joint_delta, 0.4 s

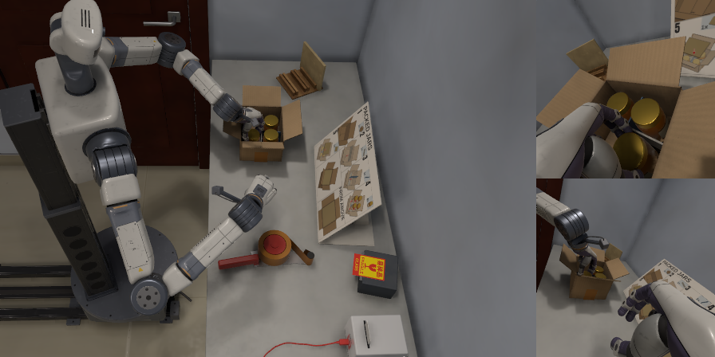R joints -8 54 15 121 91 -61 -16, 448 -284 222, 11 41 -91, 78 53 33, 31, tips 15 24 124, 24 70 126, 6 69 125, -10 41 66, -21 39 59. L joints 65 19 -86 94 29 -90 107, 576 28 94, 5 -13 -99, -87 -49 2, 49, tips 14 -11 124, 24 -74 126, 6 -75 125, -10 -43 56, -22 -41 51. Torso joints 747. Base. Camera 53 -1085 1550, 28 51 -81, 92 -39 7

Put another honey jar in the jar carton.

Rt500500500i501500500m500500500r500500499l500500500 L500500500500501500500515t501503500i500489500m500490500r500501504l500502505 B500500500
